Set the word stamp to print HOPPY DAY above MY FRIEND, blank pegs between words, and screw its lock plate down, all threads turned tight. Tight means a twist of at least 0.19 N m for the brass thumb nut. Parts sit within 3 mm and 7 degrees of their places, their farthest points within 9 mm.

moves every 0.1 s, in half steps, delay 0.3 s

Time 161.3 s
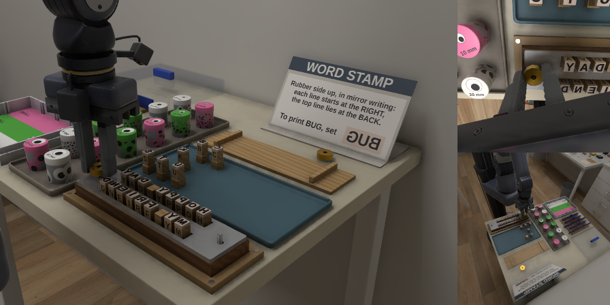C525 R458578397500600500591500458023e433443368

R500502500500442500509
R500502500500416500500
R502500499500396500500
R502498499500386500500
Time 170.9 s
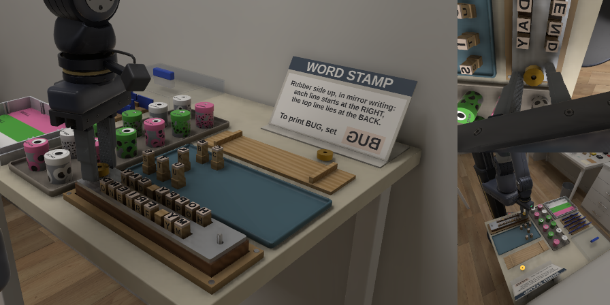C525 R458578397500600500476500403032e434443368

R500500500501432502500
R499500498501462502500
hold
hold
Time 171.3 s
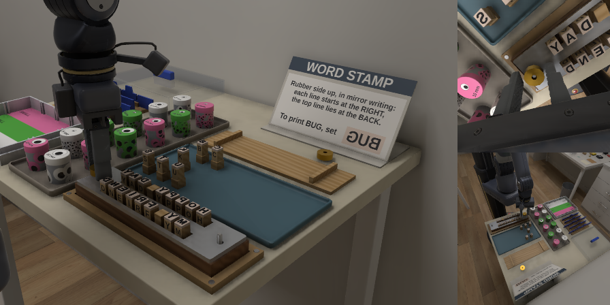C525 R458578397500600499549500413032e433443368

hold
R502498499502500499480
hold
R500500500500500500500
hold
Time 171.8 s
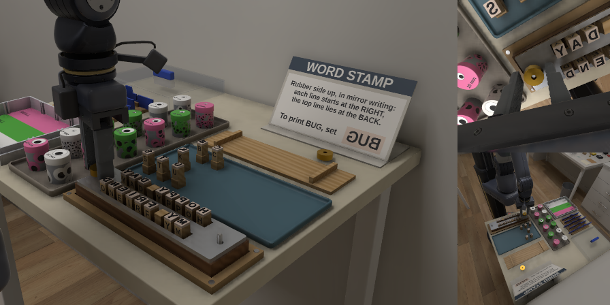C525 R458578397499600500559500419032e434443368

R500500500500514500500
R500500500500540500500
R500500500500570500500
R500500500500596500500
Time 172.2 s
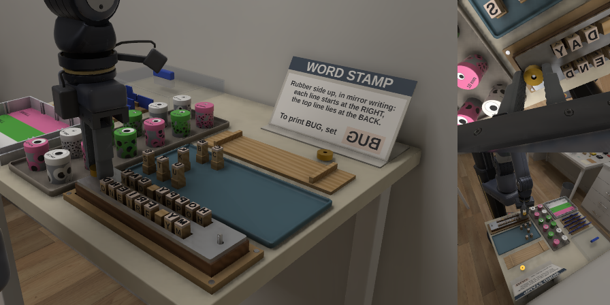C525 R458578397500600500559500419025e434443368

R500500500497612499500
R500500500497616499500
R500500500500616500500
R500500500500616500500
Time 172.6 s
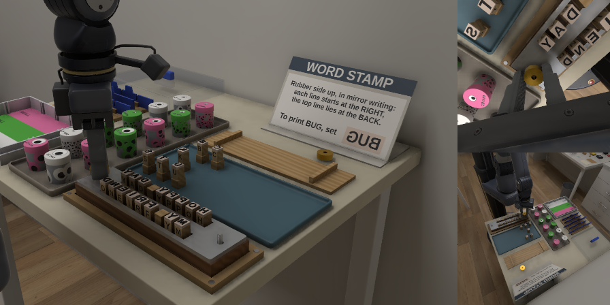C525 R458578397500600501513501401025e434443368

R500500500498616501500
R500500500498616501500
R500500500500618500500
R500502500500616500500
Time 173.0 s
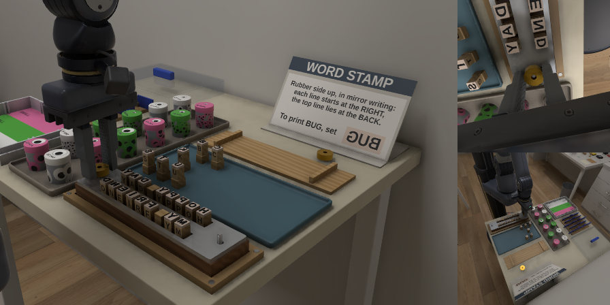C525 R458578397500600500431500427025e433443368

R501500502498616501500
R501500502498616501500
R501502502500618500500
R501502502500616500500
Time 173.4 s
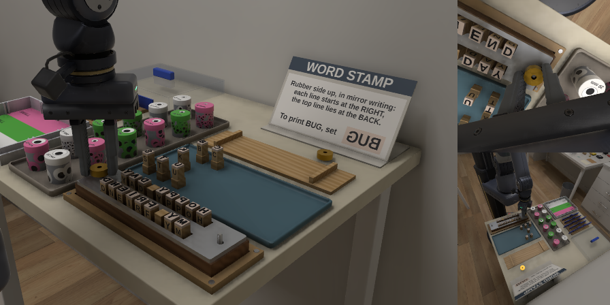C525 R458578396500600500400500507025e433443368

R501500502500616500500
R503500501499616498500
R503500501499616498500
R502502499499616498500
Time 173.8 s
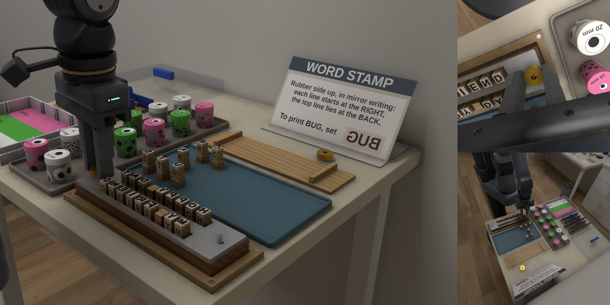C525 R458578397500600500442500582025e434443368

R502502499499616498500
R502500499499618498500
R502500499500618500500
R502502499498618501500
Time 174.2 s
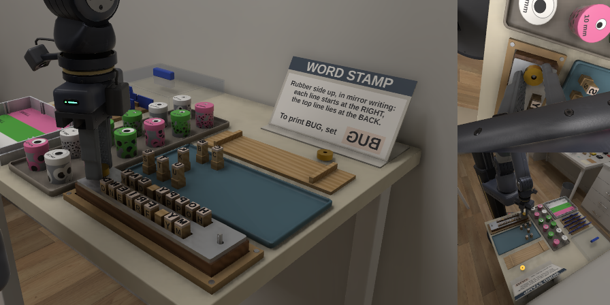C525 R458578397500600500526500597025e434443368

R502502499498616501500
R502502499497614499500
R502502499499604498500
R500500500500584500500
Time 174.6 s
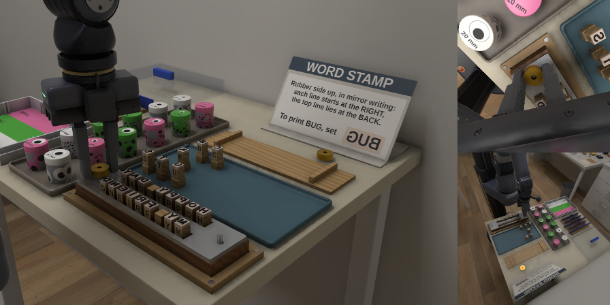C525 R458578397500600500592500540025e434443368

R500500500500556500500
R500500500500524500500
hold
hold
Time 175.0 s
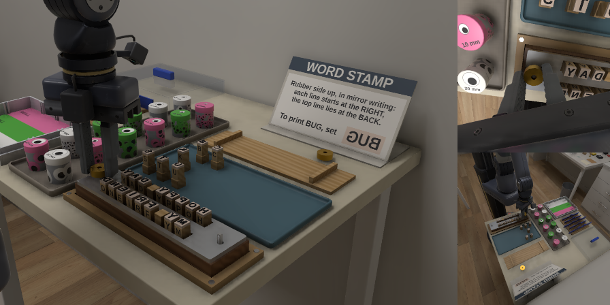C525 R458578397500600500594500465025e434443368

R500500500500472500510
R500500500500442500507
R500500500500416500500
R501500497500394500500
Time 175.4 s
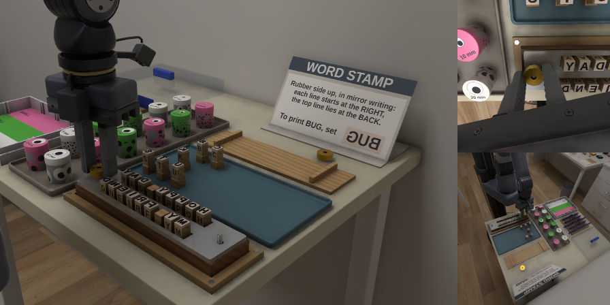C525 R458578397500600500590500455025e434443368

R501500497501386502500
R499500498501384502500
R500500500502384499500
R500500500502382499500
